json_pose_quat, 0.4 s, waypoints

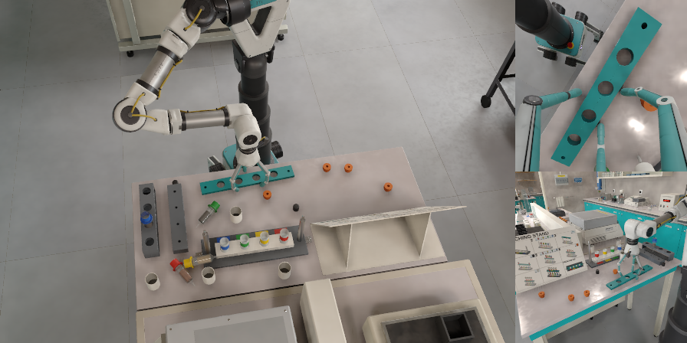R 353 -195 13, 0 0 -100, 98 -21 0, 88, tips 0 -50 200, 44 25 200, -43 25 200. Base. Camera 1296 -630 1624, -50 25 -83, 44 90 1
{"arm": {"position": [0.353, -0.195, 0.013], "rotation": [0.001, 0.778, 0.628, -0.001], "gripper": 0.088, "thumb": [0.000, -0.050, 0.200], "index": [0.044, 0.025, 0.200], "middle": [-0.043, 0.025, 0.200]}, "base": [0.000, 0.000, 0.000]}

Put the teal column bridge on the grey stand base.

{"arm": {"position": [0.353, -0.196, 0.012], "rotation": [0.001, 0.779, 0.628, 0.000], "gripper": 0.078, "thumb": [0.000, -0.045, 0.200], "index": [0.040, 0.023, 0.200], "middle": [-0.039, 0.023, 0.200]}}
